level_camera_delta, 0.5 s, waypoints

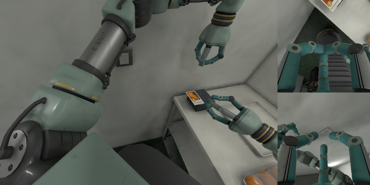R 288 358 292, -61 4 79, -72 40 -57, 27, tips 0 -22 147, 19 11 146, -18 11 146. L 262 263 418, 0 100 0, 99 0 -15, 0, tips 0 9 133, 7 -2 134, -6 -3 134. Base. Head 39 46. Camera 624, 0 72 70, 100 0 0

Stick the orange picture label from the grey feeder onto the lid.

R512493590508540511501t500500500i500500500m500500500 L500500500t500497499i494502496m506502497 B500500500 E500500
